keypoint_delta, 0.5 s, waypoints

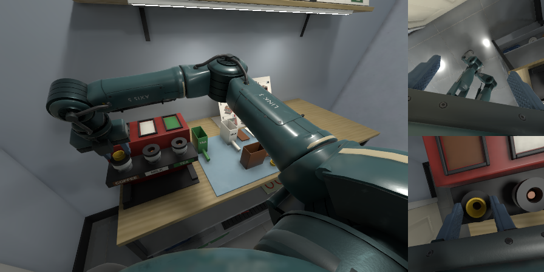R -263 301 303, -13 94 32, 92 0 39, 45. L -505 181 -53, 1 100 1, 27 -1 96, 110. Base. Head -34 38. Camera 530, 0 62 79, 100 0 0

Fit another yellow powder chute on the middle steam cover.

R581468523499501489496501496 L500500500 B500500500 E501500
